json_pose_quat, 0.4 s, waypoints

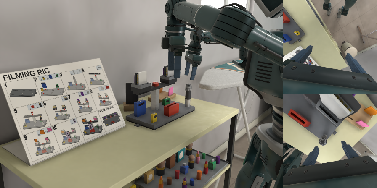R 238 -513 189, 11 -7 -99, 14 -99 8, 74. L 416 -12 324, 0 0 -100, 0 100 0, 110. Base. Camera 597 971 534, -7 -96 -29, -100 7 1
{"right": {"position": [0.238, -0.513, 0.189], "rotation": [0.037, 0.995, 0.071, 0.054], "gripper": 0.074}, "left": {"position": [0.416, -0.012, 0.324], "rotation": [0.000, 0.000, -1.000, 0.000], "gripper": 0.110}, "base": [0.000, 0.000, 0.000]}

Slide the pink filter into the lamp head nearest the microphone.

{"right": {"position": [0.265, -0.651, 0.193], "rotation": [0.046, 0.982, -0.152, 0.100]}, "left": {"position": [0.416, -0.012, 0.323]}}
